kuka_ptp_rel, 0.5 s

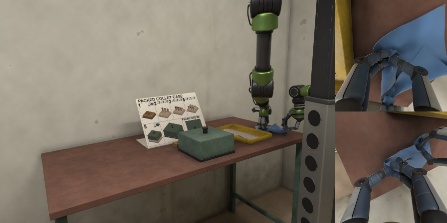R joints -18 -20 107 -1 -95 -5, 366 -125 46, 48 20 -85, 79 32 52, 0, tips 0 -6 142, 12 6 144, -12 6 144. L joints -30 9 72 23 -47 140, 490 -49 17, 2 2 -100, 52 -86 -1, 0, tips 0 7 142, 12 -9 145, -12 -9 145. Torso joints 804. Base. Camera -914 836 474, 96 -18 -20, -19 -98 -4

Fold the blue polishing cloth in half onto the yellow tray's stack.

L: PTP_REL {A1 0.13, A2 -0.65, A3 2.41, A4 -0.53, A5 -1.66, A6 0.76}
L: GRIP(0.2)
